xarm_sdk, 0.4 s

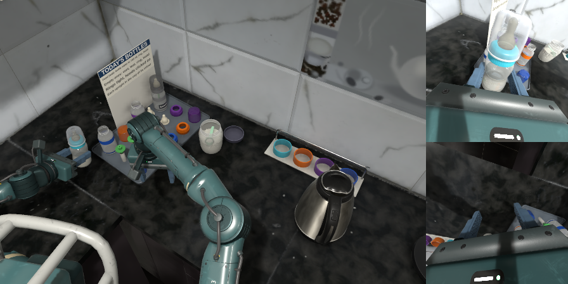R 474 100 199, 0 -1 -100, -32 95 -1, 72. L 487 398 153, 92 -1 -40, 0 -100 1, 49. Base. Camera 47 -276 998, 58 27 -77, 40 -92 -2
right.set_servo_cartesian([474.2, 100.1, 198.9, -179.5, 0.1, -161.2])
right.set_gripper_position(554)
left.set_servo_cartesian([486.8, 397.8, 152.6, 179.1, -66.3, 0.7])
left.set_gripper_position(379)
base.move(0.0, 0.0, 0.0)

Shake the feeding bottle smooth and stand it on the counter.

right.set_servo_cartesian([474.3, 100.2, 198.8, -179.6, 0.0, -161.1])
left.set_servo_cartesian([487.3, 398.1, 163.6, 179.1, -66.3, 0.6])
left.set_gripper_position(303)
